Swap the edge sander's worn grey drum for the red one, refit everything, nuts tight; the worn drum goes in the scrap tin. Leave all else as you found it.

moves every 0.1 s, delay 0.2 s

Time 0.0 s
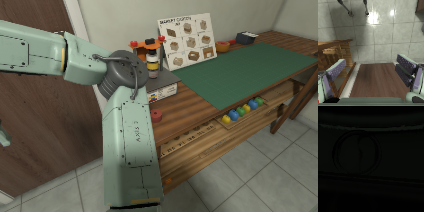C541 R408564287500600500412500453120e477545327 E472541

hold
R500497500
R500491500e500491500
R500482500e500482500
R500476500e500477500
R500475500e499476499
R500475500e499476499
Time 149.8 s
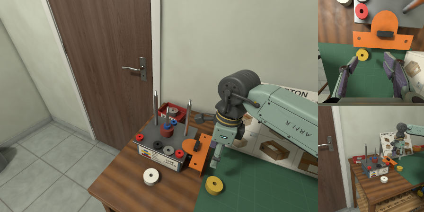C535 R545604326500600501539499592068e592557251 E522535

R500531493
R500520498
R500512500
hold
hold
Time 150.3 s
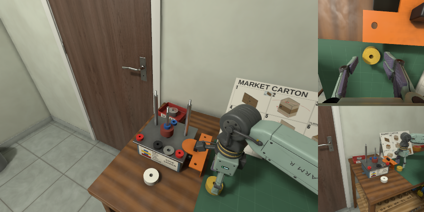C535 R546621318500600500539500592068e594565242 E522535

R500500500
hold
R500502500
R500505500
R500510500
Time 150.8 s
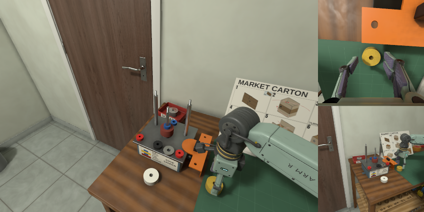C535 R546622318500600500540500592068e594566242 E522535

R500516500
R500517501
R499514501
R499508500501500500477
hold
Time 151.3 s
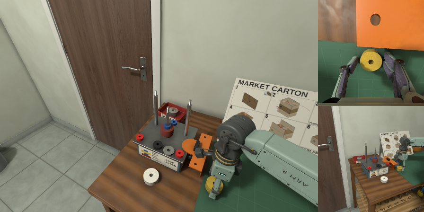C535 R546629318500600499540501592068e595568242 E522535

hold
hold
hold
hold
hold
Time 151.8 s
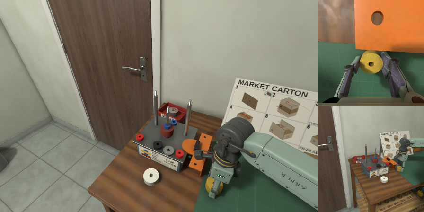C535 R545630318500600500540500592052e595569242 E522535

hold
R500500500500500500504
hold
hold
hold
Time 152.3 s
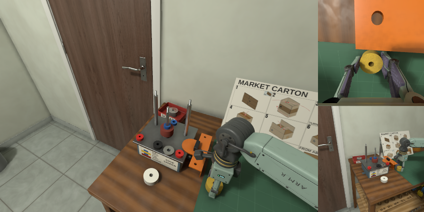C535 R545630318500600500540500592052e595569242 E522535

hold
R500494500
R500486500
R500474501
R498463503
R493451507
R489446510
